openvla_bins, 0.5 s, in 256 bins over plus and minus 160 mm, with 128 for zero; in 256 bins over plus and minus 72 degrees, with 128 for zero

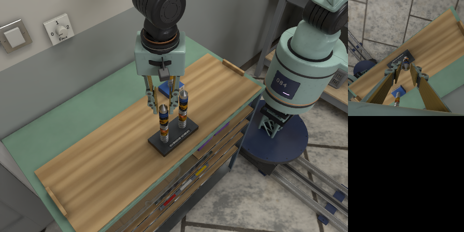R -33 -32 814, 0 60 80, -100 -1 1, 35. Camera 858, 0 -60 -80

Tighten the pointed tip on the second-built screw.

128 128 128 128 82 66 51
